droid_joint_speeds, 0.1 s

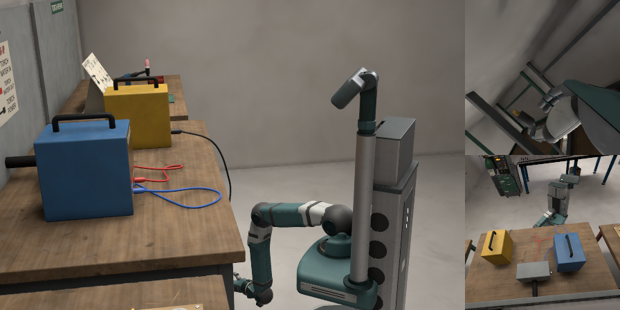R joints 16 97 88 -94 -91, 599 -189 255, 60 -80 -1, 80 60 -3, 40, tips 15 19 124, 21 74 126, 4 75 125. Torso joints 228. Base. Camera -412 1584 1507, 46 -83 -32, -88 -47 -3

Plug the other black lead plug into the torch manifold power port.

[0.03, 0.02, -0.10, 0.11, -0.03, 0.58, 0.000, 0.000, 0.000, 0.000, 0.000, 0.000, 0.000, 0.000, 0.000, 0.000, 0.000, 0.000, 0.00]
